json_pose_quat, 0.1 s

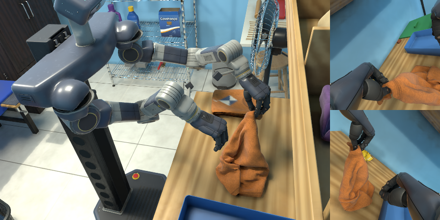R 504 -112 229, 13 0 -99, 99 0 13, 0, tips 16 51 123, 23 55 126, 6 48 125, -12 47 122, -27 49 109. L 613 54 229, 11 -7 -99, -83 54 -13, 0, tips 14 -39 125, 21 -53 127, 3 -53 124, -13 -47 121, -28 -49 109. Base. Camera 605 -729 922, -30 70 -65, 95 30 -12
{"right": {"position": [0.504, -0.112, 0.229], "rotation": [0.046, 0.706, 0.706, 0.044], "gripper": 0.000, "thumb": [0.016, 0.051, 0.123], "index": [0.023, 0.055, 0.126], "middle": [0.006, 0.048, 0.125], "ring": [-0.012, 0.047, 0.122], "little": [-0.027, 0.049, 0.109]}, "left": {"position": [0.613, 0.054, 0.229], "rotation": [0.031, -0.476, 0.877, -0.058], "gripper": 0.000, "thumb": [0.014, -0.039, 0.125], "index": [0.021, -0.053, 0.127], "middle": [0.003, -0.053, 0.124], "ring": [-0.013, -0.047, 0.121], "little": [-0.028, -0.049, 0.109]}, "base": [0.000, 0.000, 0.000]}

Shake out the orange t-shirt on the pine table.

{"right": {"position": [0.504, -0.113, 0.229], "thumb": [0.015, 0.043, 0.124], "index": [0.021, 0.052, 0.125], "middle": [0.004, 0.051, 0.125], "ring": [-0.012, 0.051, 0.122], "little": [-0.027, 0.053, 0.109]}, "left": {"thumb": [0.021, -0.080, 0.102], "index": [0.018, -0.028, 0.114], "middle": [0.004, -0.044, 0.120], "little": [-0.027, -0.049, 0.109]}}
